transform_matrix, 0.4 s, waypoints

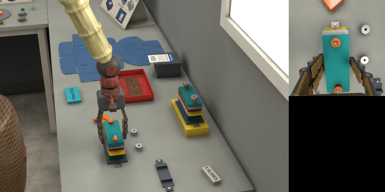R 511 27 65, 1 0 -100, 100 0 1, 66. Base. Camera 361 -1373 1059, 16 84 -51, 98 -19 -1
matrix: -0.002 1.000 0.009 0.511 1.000 0.002 -0.004 0.027 -0.004 0.009 -1.000 0.065; gripper: 0.066
base: 0.000 0.000 0.000

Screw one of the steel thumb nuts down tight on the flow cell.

matrix: -0.003 1.000 0.011 0.511 1.000 0.003 -0.003 0.027 -0.003 0.011 -1.000 0.104; gripper: 0.068
